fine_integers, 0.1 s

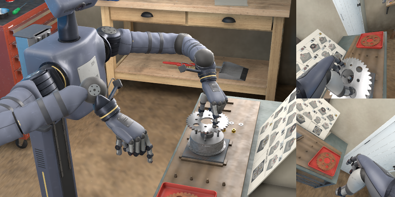R 460 -323 1102, 0 0 -100, 100 0 0, 56, tips 15 -1 125, 15 95 126, 6 44 74, -10 40 65, -22 39 59. L 549 79 1008, -10 -16 -98, -80 60 -1, 46, tips 15 -5 125, 14 -87 126, 6 -45 62, -10 -43 56, -22 -42 50. Base. Camera 939 -1207 1826, -38 79 -48, 91 42 -4
46001,-32322,110161,22209,22184,34,5588,1518,-136,12459,1469,9518,12559,634,4387,7383,-992,3984,6545,-2172,3868,5909,54850,7943,100839,13238,-26607,1451,4569,1485,-542,12459,1433,-8735,12556,634,-4485,6246,-1005,-4308,5575,-2195,-4183,5044,0,0,0

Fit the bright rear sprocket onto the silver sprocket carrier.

45925,-32318,110198,22206,22180,43,5623,1514,-135,12457,1477,9556,12559,636,4360,7313,-994,3986,6560,-2121,3835,5861,54803,7951,101076,13242,-26611,1460,3050,1765,-4260,11874,1808,-5114,11959,635,-4488,6238,-1017,-4333,5566,-2156,-4184,5035,0,-12,0
